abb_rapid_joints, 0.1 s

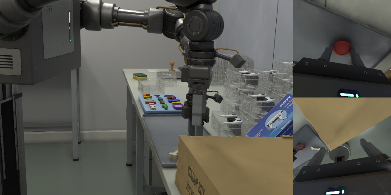R joints 110 22 -114 87 -74 19 154, 582 -206 204, 0 0 -100, 0 -100 0, 110. L joints 88 12 -111 83 -68 1 8, 545 118 28, 0 0 -100, 44 -90 0, 53. Torso joints 687. Camera 656 -1138 452, -21 95 -22, 98 22 2
T_ROB_R: MoveAbsJ [110.0,21.6,-114.4,86.7,-74.4,19.5,153.8], vmax, fine, tool0;
T_ROB_R: g_MoveTo 110.0;
T_ROB_L: MoveAbsJ [88.1,12.4,-111.1,83.2,-68.3,0.9,7.6], vmax, fine, tool0;
T_ROB_L: g_MoveTo 52.9;
Set_torso [687.0];

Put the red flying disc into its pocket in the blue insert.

T_ROB_R: MoveAbsJ [110.0,21.6,-114.3,86.8,-74.4,19.4,153.8], vmax, fine, tool0;
T_ROB_L: MoveAbsJ [89.2,12.8,-110.5,84.4,-69.2,1.5,8.2], vmax, fine, tool0;
T_ROB_L: g_MoveTo 43.0;
